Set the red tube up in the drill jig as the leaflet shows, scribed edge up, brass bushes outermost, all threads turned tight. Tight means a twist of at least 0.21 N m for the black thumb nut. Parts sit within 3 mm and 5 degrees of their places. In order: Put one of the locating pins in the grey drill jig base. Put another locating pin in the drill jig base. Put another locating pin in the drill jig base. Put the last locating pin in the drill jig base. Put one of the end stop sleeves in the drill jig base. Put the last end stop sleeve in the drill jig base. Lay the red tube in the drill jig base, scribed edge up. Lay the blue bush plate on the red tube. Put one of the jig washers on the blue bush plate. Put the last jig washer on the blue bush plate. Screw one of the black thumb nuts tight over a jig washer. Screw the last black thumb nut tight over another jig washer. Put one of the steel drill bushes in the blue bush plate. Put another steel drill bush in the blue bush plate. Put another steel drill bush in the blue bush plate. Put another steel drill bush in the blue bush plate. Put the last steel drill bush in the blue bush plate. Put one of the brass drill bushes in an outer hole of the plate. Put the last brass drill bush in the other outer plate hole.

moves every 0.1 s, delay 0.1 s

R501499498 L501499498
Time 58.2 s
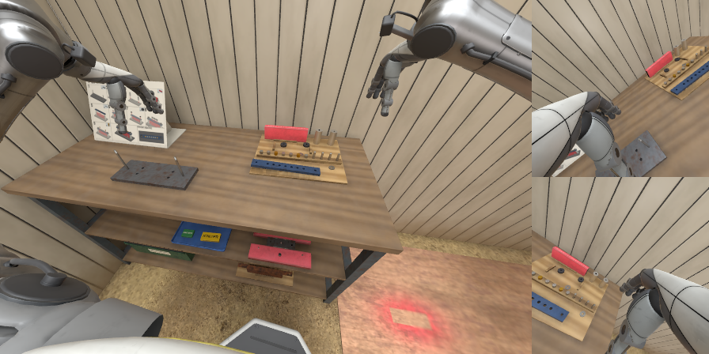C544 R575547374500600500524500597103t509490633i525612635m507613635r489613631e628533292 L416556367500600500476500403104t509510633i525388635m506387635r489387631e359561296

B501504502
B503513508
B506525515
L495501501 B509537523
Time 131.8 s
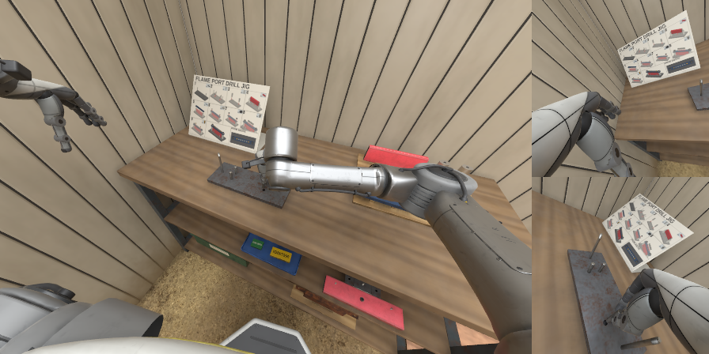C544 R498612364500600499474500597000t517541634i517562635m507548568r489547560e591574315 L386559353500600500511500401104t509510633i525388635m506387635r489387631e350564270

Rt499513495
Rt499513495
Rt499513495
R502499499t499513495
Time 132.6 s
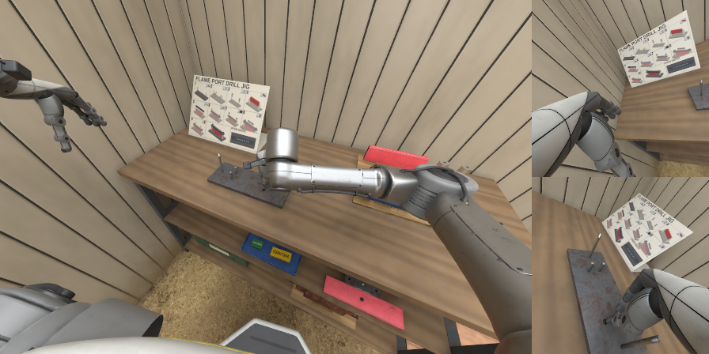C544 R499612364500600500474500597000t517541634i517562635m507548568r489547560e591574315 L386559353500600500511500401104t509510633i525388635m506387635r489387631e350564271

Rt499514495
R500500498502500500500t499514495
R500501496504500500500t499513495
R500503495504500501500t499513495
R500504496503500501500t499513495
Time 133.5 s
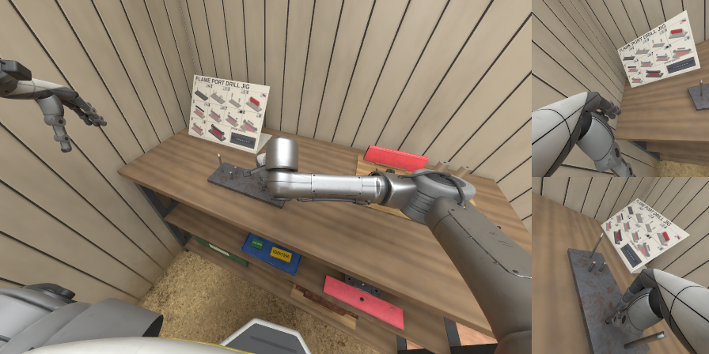C544 R498614364499600505474495596000t517541634i517562635m507548568r489547560e592577314 L386559353500600500511500401104t509510633i525388635m506387635r489387631e350564271

R501502498t499514495
R501503499t499513495
R501504499t499513495
R501504499t499513495
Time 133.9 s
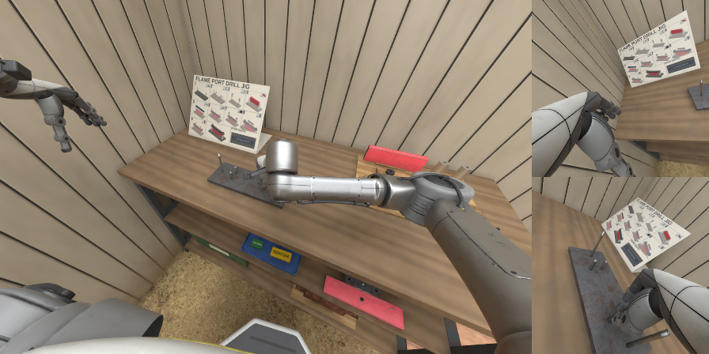C544 R498616364499600505474495596000t517541634i517562635m507548568r489547560e592578313 L386559353500600500511500401104t509510633i525388635m506387635r489387631e350564271

R501503499t499513496
Rt499513496
Rt499513496
Rt499514495
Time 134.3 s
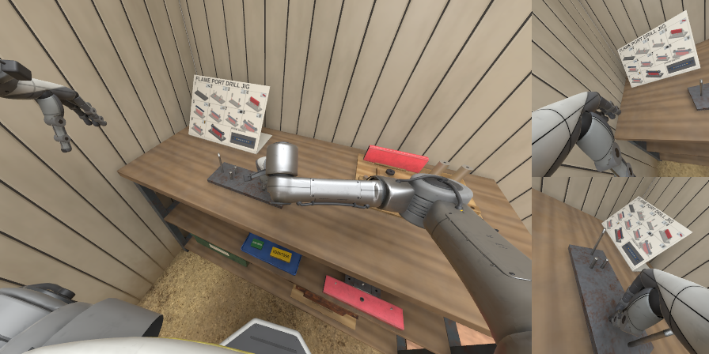C544 R498617364499600505474495596000t517541634i517562635m507548568r489547560e592579313 L386559353500600500511500401104t509510633i525388635m506387635r489387631e350564271

Rt499513495
Rt499507498i501493498
R500499499500501500500t500499500i500499500
Ri500501500
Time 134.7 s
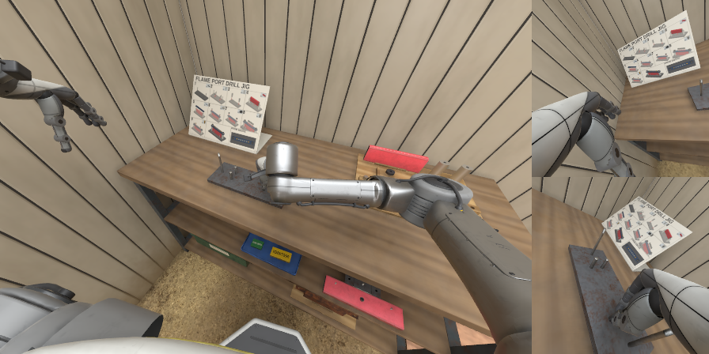C544 R498617364499600505474495596000t517541634i517562635m507548568r489547560e592579313 L386559353500600500511500401104t509510633i525388635m506387635r489387631e350564271

Rt500499500
Ri500501500
Rt500499500i500501500
R501498498t499495500i499505500m500500501
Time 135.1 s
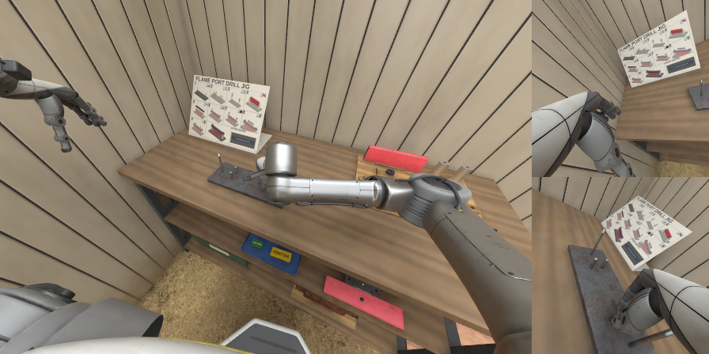C544 R498617364499600505475495597001t517539634i517564635m507548568r489547560e592579313 L386559353500600500511500401104t509510633i525388635m506387635r489387631e350564271

R501496498t499492500i499507500m500501504r500498505
R501491499t499494500i499505500m500500505e499491503
R501483499m500499508r500499506
R502473499r500499506
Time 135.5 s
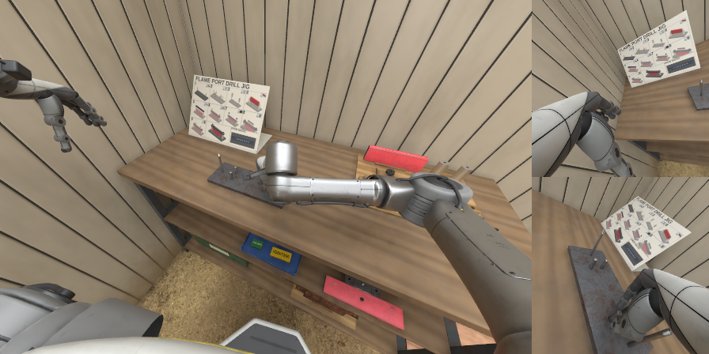C544 R498615363499600505475495597011t515532634i516570635m507549572r489545565e592576314 L386559353500600500511500401104t509510633i525388635m506387635r489387631e350564271

R504463499m500501504r500499505
R509457500m500500502
R517458501m500500502r500499502
R525466502m500499503
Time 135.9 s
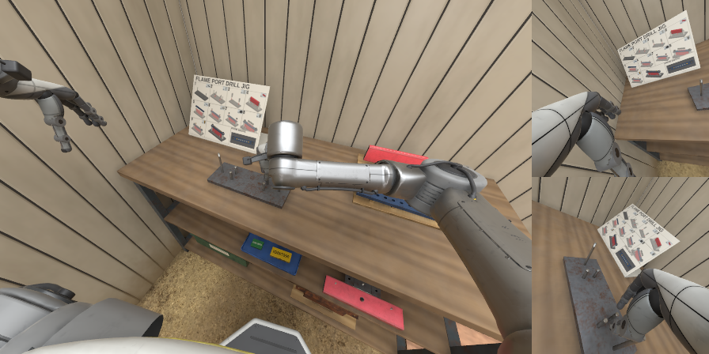C544 R501599364499600505475494597011t515532634i516570635m507548578r489544570e595567315 L386559353500600500511500401104t509510633i525388635m506387635r489387631e350564271

R528478502m499500502e522485493
R523489502m499500501e516491494
Re508495497
R502499499
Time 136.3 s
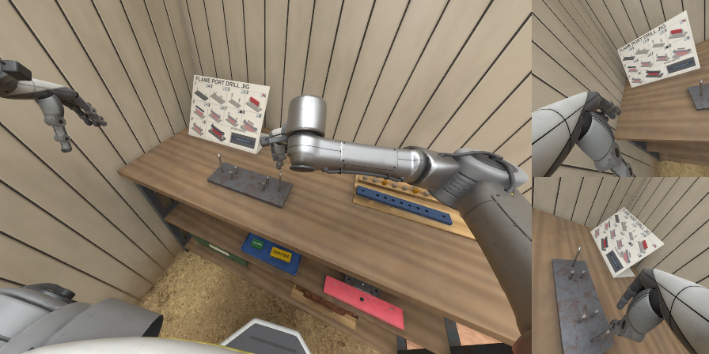C544 R511591365499600505475495597011t515532634i516570635m506547580r489543571e602562313 L386559353500600500511500401104t509510633i525388635m506387635r489387631e350565271

hold
hold
Rt500499500i500502501m500500501
Rt498490502i500512503m500500512
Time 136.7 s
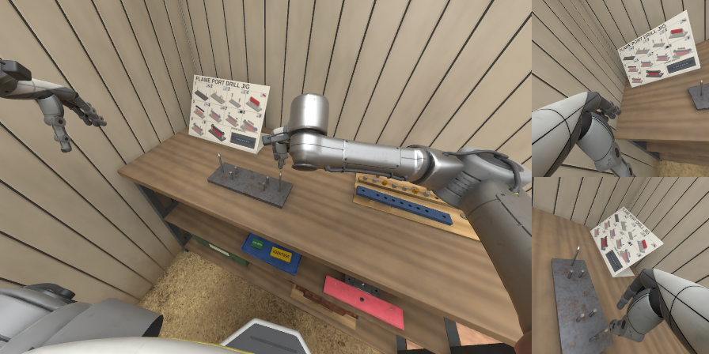C544 R511591365499600505475495597011t515532634i516570636m506547580r489543571e602562313 L386559353500600500511500401104t509510633i525388635m506387635r489387631e350564271

Rt496476502i504526502m499515537
R501499499t494466499i507533499m498539549
Rt495470497i507525497m500560538
Rt497481497i506516497m502543517
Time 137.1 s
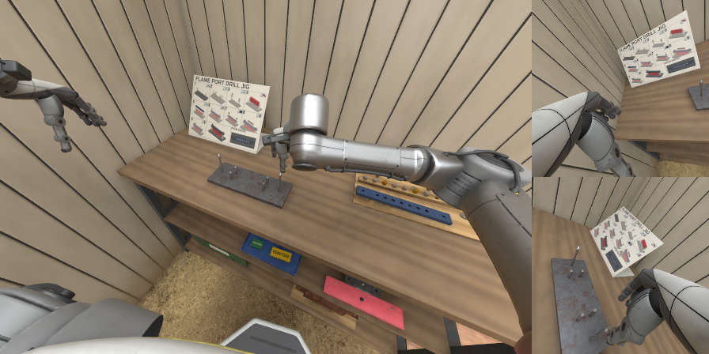C544 R511591365499600505475495597068t511503636i521602637m505573627r489543571e602562313 L386559353500600500511500401104t509510633i525388635m506387635r489387631e350565271

Rm502525502
Rm501511500
hold
R507499499t500503500i500496500m500493500
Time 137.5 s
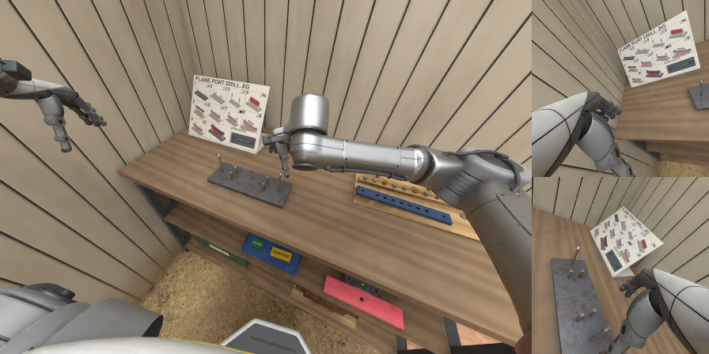C544 R511591365499600505475495597103t509490633i526612635m507611635r489543571e602562313 L386559353500600500511500401104t509510633i525388635m506387635r489387631e350565271

R519500501500501500500t501506501i500493501m500488500
R533501503500502500500t501509501i500491500m500489500
R545501504500502500500t502510500i500491500m500491500
R553501505500503500500t502510500i500490500m500491500
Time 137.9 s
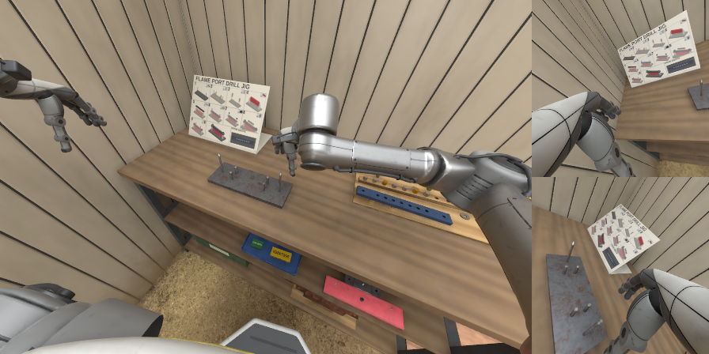C544 R520592366499600505476495597087t510498634i526603636m507600635r489543571e612563307 L386559353500600500511500401104t509510633i525388635m506387635r489387631e350564271

R556501505499504500500t502510500i500490500m500490500
R556501506499504500500t502510500i500489500m500490500
R556501506500504500500t502510500i500490500m500495500
R557502506500504500500t501503500i500496500m500496500e529497472
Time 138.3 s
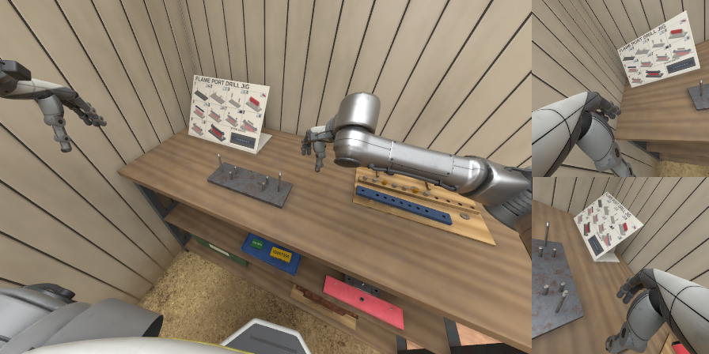C544 R544593369499600504482496598061t512511634i526589636m507587635r489543571e626563295 L386559353500600500511500401104t509510633i525388635m506387635r489387631e350565271

R557501506499505500500t501503500i500497500e527495472
R557501506499505500500t500501500m500499500e523495474
R557502506500505500500t500506499i500496499m500497499r500500499e521496474
R556502506500505500500t500502500i500499500m500499500r500501500e518493477
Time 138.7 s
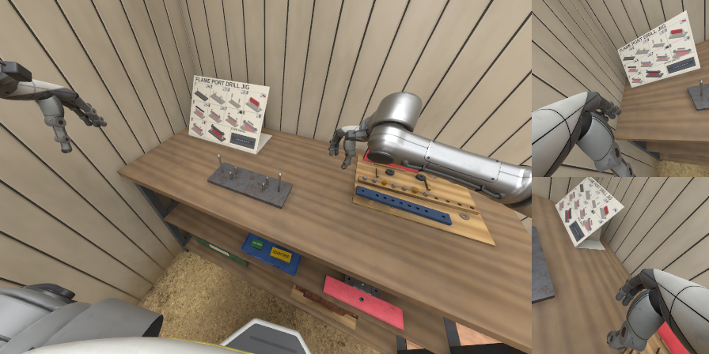C544 R568594372499600503488497599053t513515634i526585636m507585635r489543571e637561283 L386560353500600500511500401104t509510633i525388635m506387635r489387631e350565270

R556501506499506499500t500503500i500498500m500499500e516493478
R556501505499506499500t500499500i500501500m500501500
R556501506500505500500m500501500
R557502506500505500500t500499500r500499500
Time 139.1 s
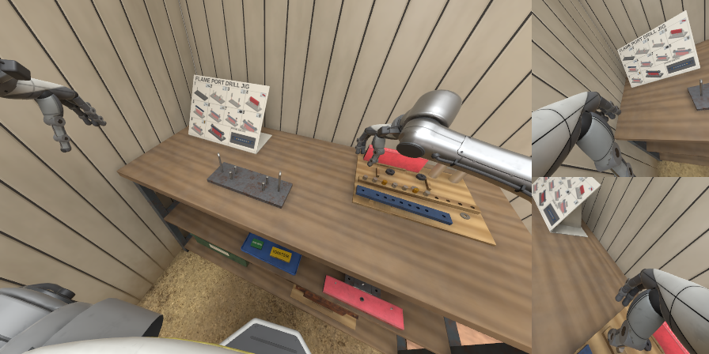C544 R591594375500600502496498600050t513518634i526584635m507584635r489544571e643558274 L386559353500600500511500401104t509510633i525388635m506387635r489387631e350565271

R557502505500505500500
R556501505500505500500
R556501506499506499500
R556501506499505499500
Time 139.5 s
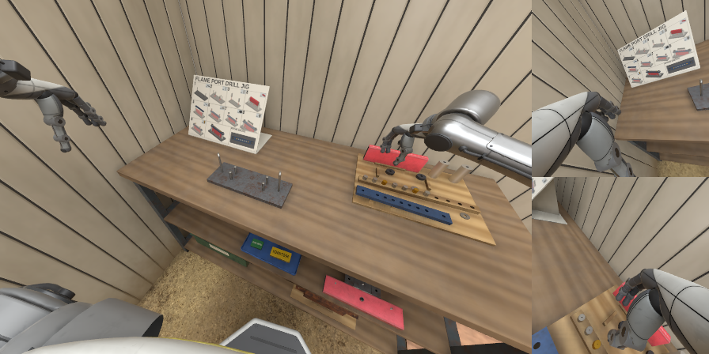C544 R615595378500600501503499600051t513517634i526584635m507584635r489543571e646557269 L386559353500600500511500401104t509510633i525388635m506387635r489387631e350565271

R556501506500505499500e502494496
R557501506500505499500e500497499
R557501506500504499500e498499503
R555502506500504500500e496501507
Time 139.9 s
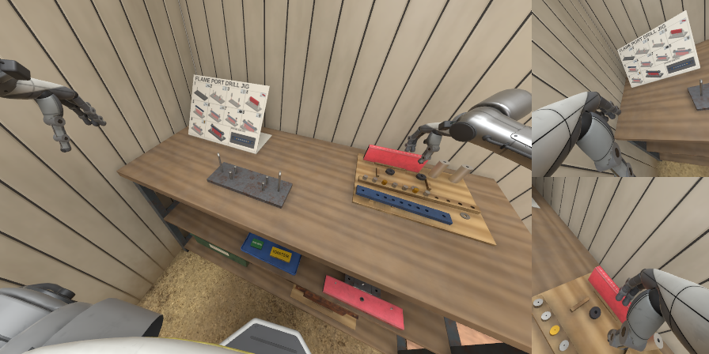C544 R640596381500600500510500599051t513517634i526584635m507584635r489543571e646556268 L386559353500600500511500401104t509510633i525388635m506387635r489387631e350565271

R555502506500504500500e494500510
R553503505500503499500
R550506505
R539510504501501499500
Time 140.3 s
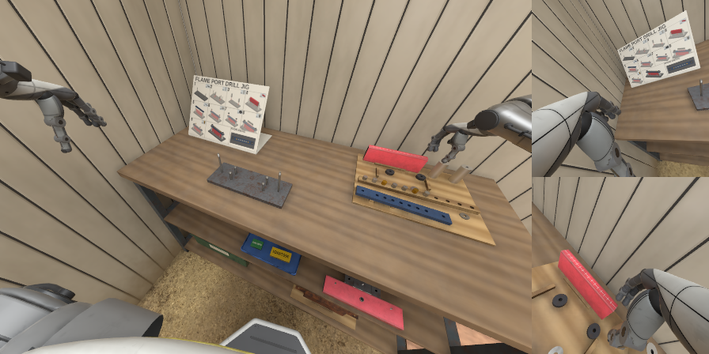C544 R663598384500600499515501599051t513517634i526584635m507584635r489543571e643556273 L386559353500600500511500401104t509510633i525388635m506387635r489387631e350565271

R524514503501501499500
R512512501
R504506500
hold
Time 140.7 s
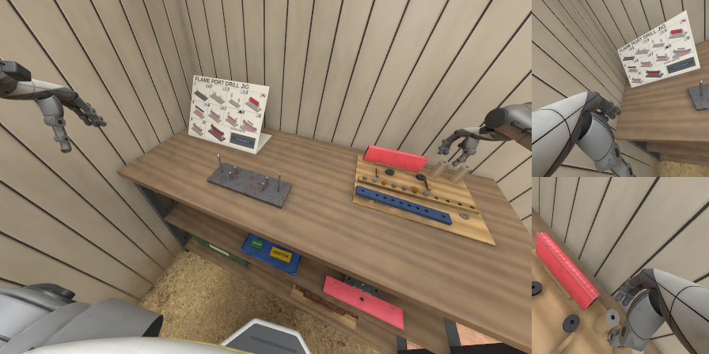C544 R672603385500600500515500599051t513517634i526584635m507584635r489543571e641558277 L386559353500600500511500401104t509510633i525388635m506387635r489387631e350565270

hold
hold
hold
hold
R498499499
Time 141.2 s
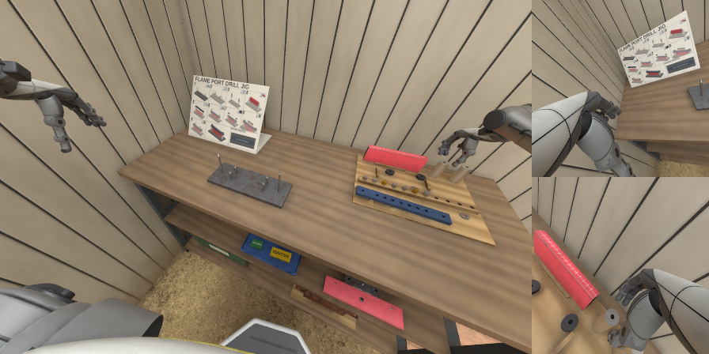C544 R672603385500600500515500599051t513517634i526584635m507584635r489543571e641558277 L386559353500600500511500401104t509510633i525388635m506387635r489387631e350565270

hold
hold
hold
R500507498t501503500i500497500m500497500
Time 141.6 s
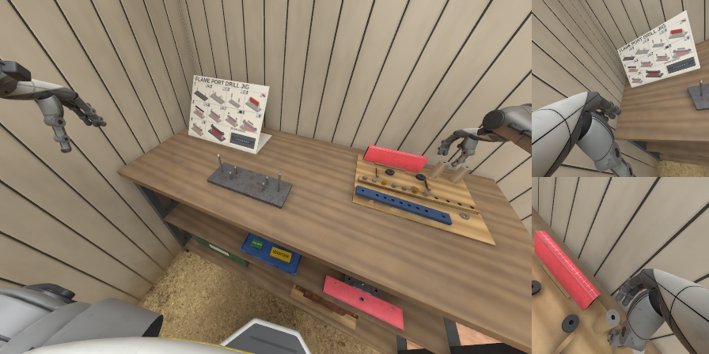C544 R672603385501600500516500599051t513517634i526584635m507584635r489543571e641558276 L386559353500600500511500401104t509510633i525388635m506387635r489387631e350565270

R500514499t501505500i500495500m500495500
R500517499
R500514499t501504500i500496500m500495500
R500511499t500503500i500496500m500495500
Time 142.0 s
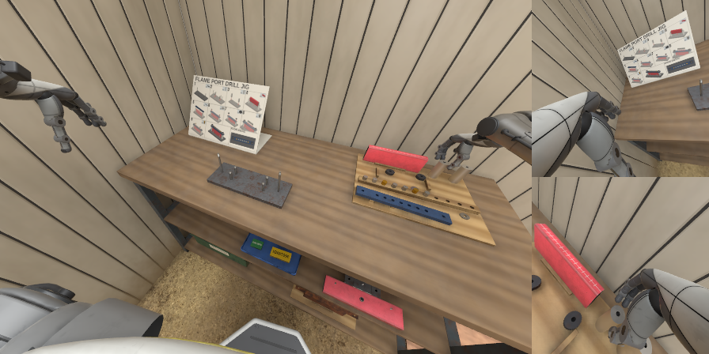C544 R672610385500600500515500599041t514522634i526579635m507579635r489543571e641561276 L386559353500600500511500401104t509510633i525388635m506387635r489387631e350565270

R500509499t500503500i500496500m500495500
R500507499t500503500i500496500m500495500
R500505499t500503500i500496500m500495500
Rt500503500i500496500m500495500
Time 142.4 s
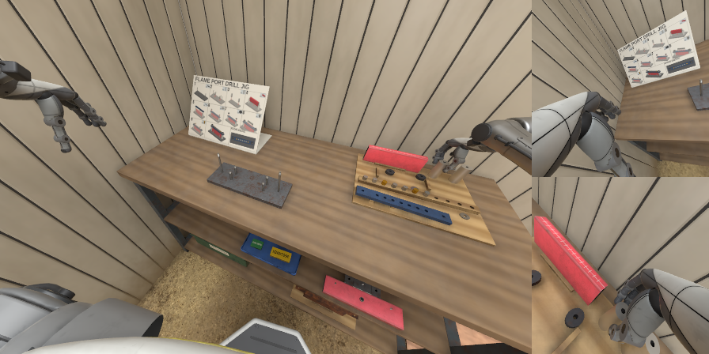C544 R672613385500600500515500599031t514525634i526574635m507572635r489543571e641563277 L386559353500600500511500401104t509510633i525388635m506387635r489387631e350565270

Rt500503500i500496500m500495500
Rt501504500i500496500m501500500
Ri500496500m500501500
Rt500499500i500501500m500499500
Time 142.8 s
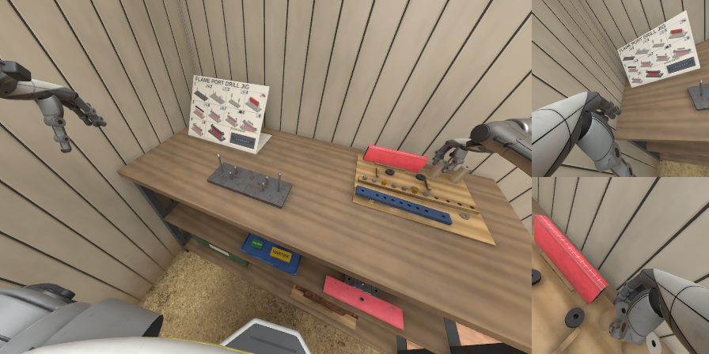C544 R672613385501600500515500599026t515528634i526570636m507571635r489543571e641563277 L386559353500600500511500401104t509510633i525388635m506387635r489387631e350565270

Rt500507499i499497499m499494499r500500499
Rt501515496i499493498m500491497r500500497
Rt501518495i499491497m500491496
Rt501517495r500500497
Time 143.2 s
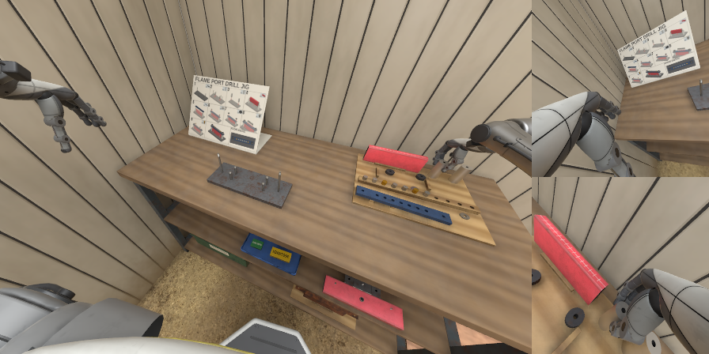C544 R672614385500600500515500599023t515529634i526570635m507568635r489543569e641563277 L386559353500600500511500401104t509510633i525388635m506387635r489387631e350565270

Rt501518495i498490497m499491496r500500497
R500494498t501518495m499491497r500500497
R500489498t501519495r500500497
R500483499t501519495r500501497
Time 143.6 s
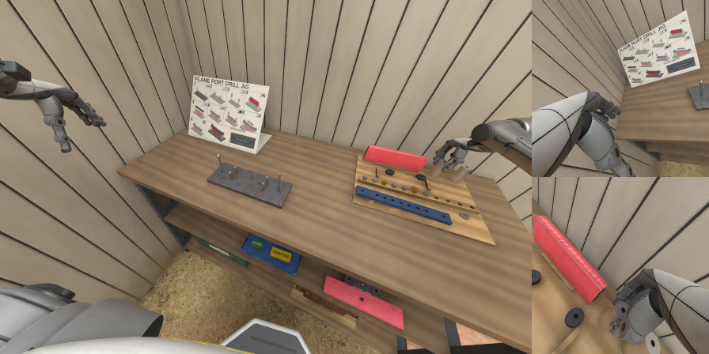C544 R672612385501600500515500599023t515529634i525569635m506568635r489543565e641562276 L386559353500600500511500401104t509510633i525388635m506387635r489387631e350565270

R498478499t501520494i499490497r500501497
R495471499t501520494i499489497m500490496r500501497
R489466499t501520494r500501498e502481501
R477463499500499501500t501520494e503480498
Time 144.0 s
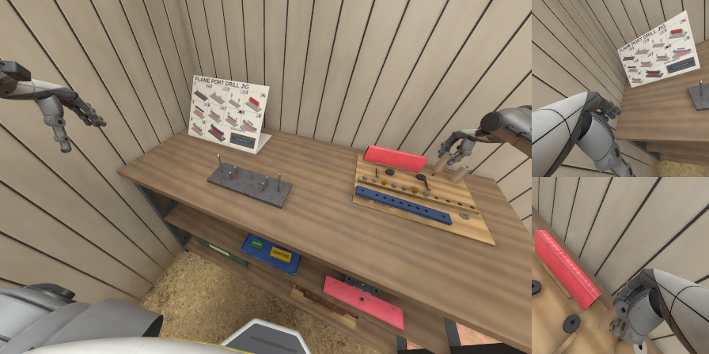C544 R670601385501600500516500599022t515530634i526569635m507567635r489545562e642556276 L386559353500600500511500401104t509510633i525388635m506387635r489387631e349565270

R465464499500498501500t501520494r500502499
R455470499500497500500t501520494
R449476499500497500500t501520494
R446482500500497501500t501520494
